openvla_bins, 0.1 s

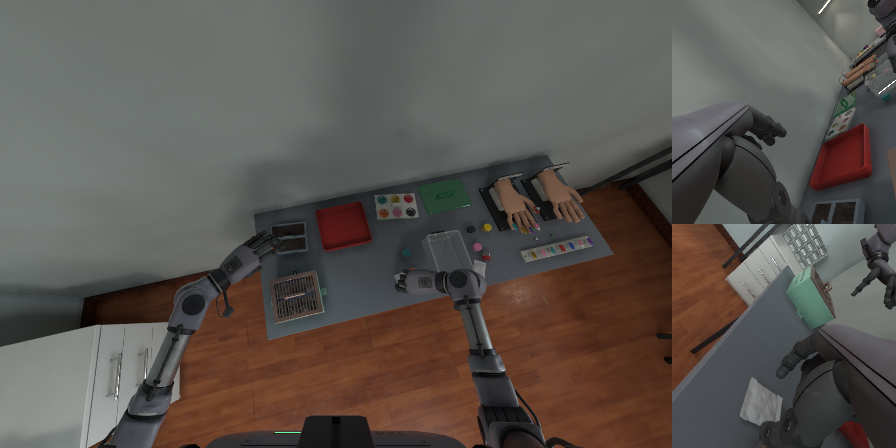R 251 209 843, -15 6 99, -98 12 -16, 32, tips 15 14 124, 23 78 126, 5 44 75, -11 40 66, -27 38 60. L -206 100 721, 38 -13 92, -65 67 36, 96, tips 15 12 123, 26 -105 124, 5 -106 125, -16 -106 122, -40 -102 103. Base. Head 0 69. Camera 898, 0 -36 -93

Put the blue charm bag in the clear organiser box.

127 130 132 128 128 128 83 128 128 128 128 128 128 128 128 128 128 128 128 128 128 128 128 128 128 128 128 128 255 128 128 128 128 128 128 128 128 128 128 128 128 128 128 128 128 128 128 128 128
